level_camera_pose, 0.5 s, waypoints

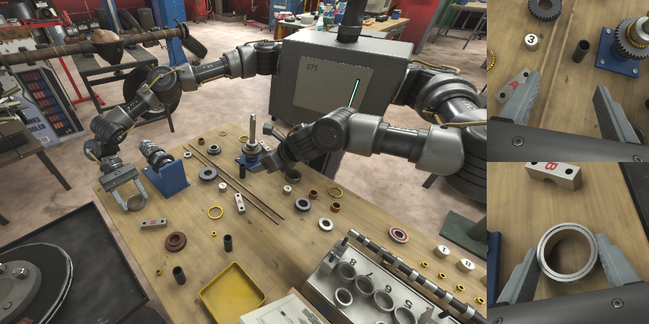R -363 600 472, 53 65 -54, -71 0 -70, 59. L 59 472 518, -48 76 44, 68 0 74, 58. Base. Camera 618, 0 67 75, 100 0 0
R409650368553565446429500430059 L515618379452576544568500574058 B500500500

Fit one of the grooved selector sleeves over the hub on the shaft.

R410632367553565446429500430048 L515618379451575544567500574058
